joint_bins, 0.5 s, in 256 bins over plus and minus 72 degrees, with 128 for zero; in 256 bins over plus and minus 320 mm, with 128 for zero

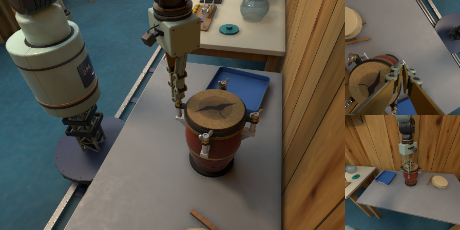R joints 29 31 120 0 29 -64, 589 -304 978, 0 0 -100, -58 82 1, 3. Torso joints 143. Base. Camera 678 -870 1470, -13 68 -72, 99 13 -7

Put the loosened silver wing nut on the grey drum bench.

128 128 128 128 128 112 0 128 128 128 128
